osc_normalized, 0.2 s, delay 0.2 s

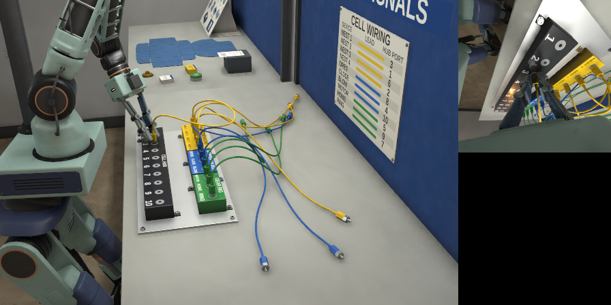R 222 184 71, 39 -32 -86, 61 79 -1, 15. Base. Camera 414 -1180 687, 2 89 -45, 100 -4 -3

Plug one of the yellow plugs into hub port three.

[0.000, 0.000, 0.000, 0.000, 0.000, 0.000, 0.60, 0.000, 0.000, 0.000]
